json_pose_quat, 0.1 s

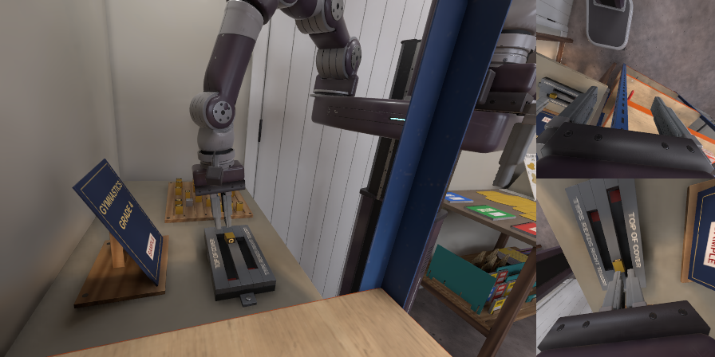R 451 -101 918, -12 3 -99, 94 -30 -13, 10. L 269 208 1111, 0 0 -100, 0 100 0, 94. Base. Camera 672 307 1166, -60 -74 -30, -79 60 11
{"right": {"position": [0.451, -0.101, 0.918], "rotation": [0.050, -0.806, -0.588, 0.041], "gripper": 0.010}, "left": {"position": [0.269, 0.208, 1.111], "rotation": [0.002, 0.000, 1.000, 0.001], "gripper": 0.094}, "base": [0.000, 0.000, 0.000]}

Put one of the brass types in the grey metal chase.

{"right": {"position": [0.451, -0.100, 0.918], "rotation": [0.044, -0.806, -0.589, 0.045]}, "left": {"rotation": [0.001, 0.000, 1.000, 0.000]}}
